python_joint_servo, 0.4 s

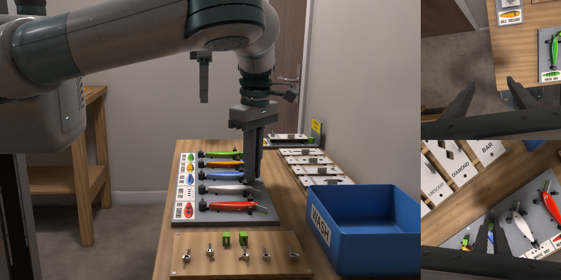R joints 106 26 -111 109 -80 73 -57, 556 -89 25, 0 0 -100, -70 -72 0, 11. L joints 93 63 -73 128 104 -105 68, 449 325 135, 0 0 -100, 2 -100 0, 80. Torso joints 624. Base. Camera 427 -909 350, 4 96 -28, 100 -4 0
right.servo_j([1.854, 0.456, -1.938, 1.898, -1.399, 1.266, -1.003])
right.gripper.move(0.011)
left.servo_j([1.624, 1.105, -1.268, 2.237, 1.811, -1.831, 1.186])
left.gripper.move(0.080)
torso.move(0.624)
base.move(0.000, 0.000, 0.000)

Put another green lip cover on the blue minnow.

right.servo_j([1.854, 0.455, -1.937, 1.897, -1.398, 1.267, -1.004])
right.gripper.move(0.026)
